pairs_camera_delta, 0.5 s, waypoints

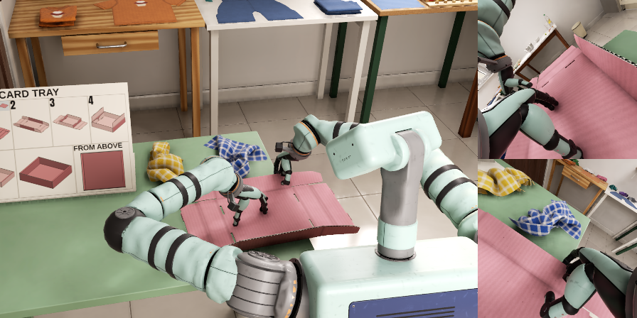R 114 66 1574, -21 94 25, -24 -30 92, 31, tips 12 10 91, 12 72 92, 5 36 62. L 30 150 1464, -1 81 59, -83 32 -46, 78, tips 13 6 104, 17 -84 105, 3 -84 105. Base. Camera 972, 3 -82 -57

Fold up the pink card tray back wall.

R: position x=-33 y=+2 z=-17 rotation rx=+0.9 ry=-0.8 rz=-0.1 grip=-15 thumb thumb_x=-1 thumb_y=+0 thumb_z=+0 index index_x=+2 index_y=-13 index_z=-4 middle middle_x=+0 middle_y=+0 middle_z=+1 | L: position x=-1 y=+10 z=+6 rotation rx=-1.0 ry=-0.4 rz=+0.8 grip=-7 thumb thumb_x=-1 thumb_y=-7 thumb_z=+1 middle middle_x=+0 middle_y=+0 middle_z=+2 | base forward=+0 left=+0 turn_left=+0.0
